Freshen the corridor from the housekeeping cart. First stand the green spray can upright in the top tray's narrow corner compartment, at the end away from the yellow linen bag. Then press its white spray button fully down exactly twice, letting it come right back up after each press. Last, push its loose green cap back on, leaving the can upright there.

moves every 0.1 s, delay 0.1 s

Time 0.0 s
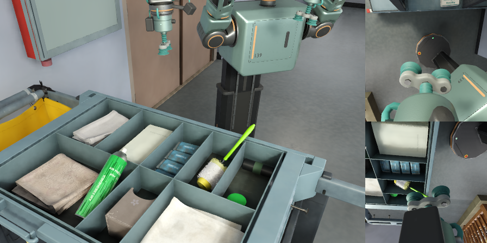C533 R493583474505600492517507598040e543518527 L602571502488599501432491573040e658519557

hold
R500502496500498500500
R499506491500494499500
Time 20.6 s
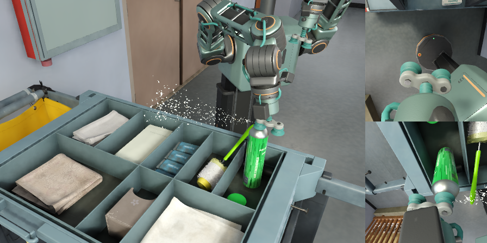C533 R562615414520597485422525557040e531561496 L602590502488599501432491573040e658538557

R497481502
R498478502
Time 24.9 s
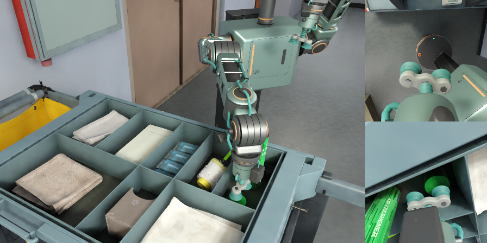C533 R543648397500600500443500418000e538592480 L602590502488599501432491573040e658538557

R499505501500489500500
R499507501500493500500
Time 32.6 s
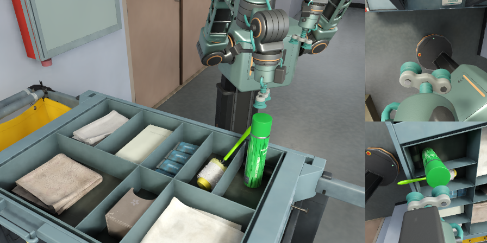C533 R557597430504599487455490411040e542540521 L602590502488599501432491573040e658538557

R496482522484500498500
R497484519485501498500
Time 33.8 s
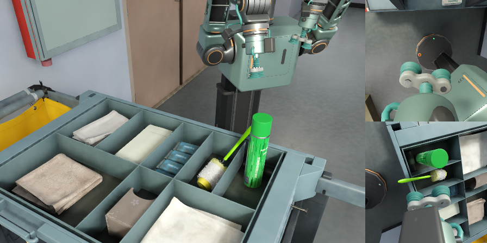C533 R555589441508591460454468417040e541531541 L602590502488599501432491573040e658538557

hold
hold
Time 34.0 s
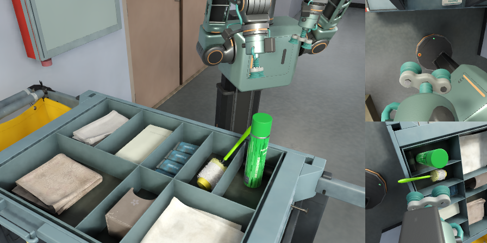C533 R555589441508591460454468417040e541531541 L602590502488599501432491573040e658538557

hold
hold
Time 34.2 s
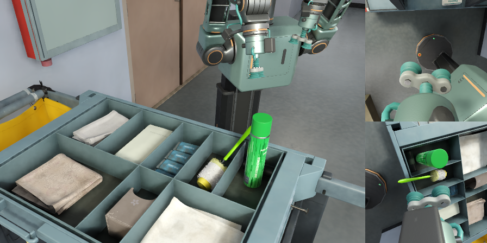C533 R554589440508592460454468417040e541531541 L602590502488599501432491573040e658538557

hold
hold
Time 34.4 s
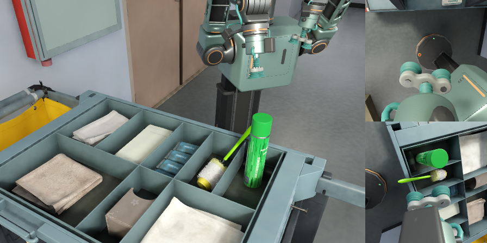C533 R555589441508591460454468417040e541531541 L602590502488599501432491573040e658538557

done
